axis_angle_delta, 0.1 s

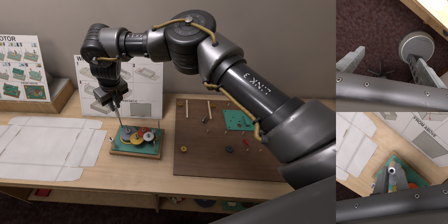R 621 52 178, 18 10 -98, 49 -87 0, 15. L 295 459 312, 0 0 -100, 0 -100 0, 110. Base. Head -17 48. Camera 125 -22 651, 64 -19 -75, -29 -96 0

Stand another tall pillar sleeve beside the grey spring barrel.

right position: 0.0 -0.1 -0.3; rotation: 0.22 0.97 -0.05 0.3; gripper: 0.0
left position: 0.0 0.0 0.0
base: 0.0 0.0 0.0
head: -0.1 0.0
